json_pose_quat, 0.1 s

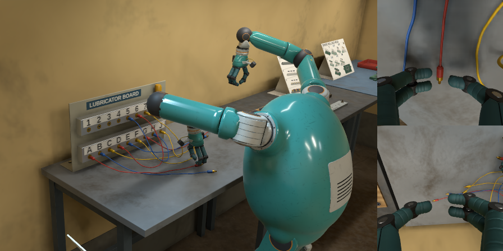R 452 -278 302, 5 0 -100, 1 100 0, 24, tips 0 -21 129, 12 20 130, -12 20 130. L 401 47 23, -7 -13 -99, 94 -34 -2, 24, tips 0 21 129, 12 -20 131, -12 -20 130. Base. Camera -704 1385 861, 61 -70 -36, -74 -67 5
{"right": {"position": [0.452, -0.278, 0.302], "rotation": [0.023, 0.007, 1.000, 0.000], "gripper": 0.024, "thumb": [0.000, -0.021, 0.129], "index": [0.012, 0.020, 0.130], "middle": [-0.012, 0.020, 0.130]}, "left": {"position": [0.401, 0.047, 0.023], "rotation": [0.035, 0.816, 0.573, -0.067], "gripper": 0.024, "thumb": [0.000, 0.021, 0.129], "index": [0.012, -0.020, 0.131], "middle": [-0.012, -0.020, 0.130]}, "base": [0.000, 0.000, 0.000]}

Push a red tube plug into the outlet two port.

{"right": {"position": [0.452, -0.278, 0.303]}, "left": {"position": [0.401, 0.046, 0.005], "rotation": [0.036, 0.816, 0.573, -0.066]}}
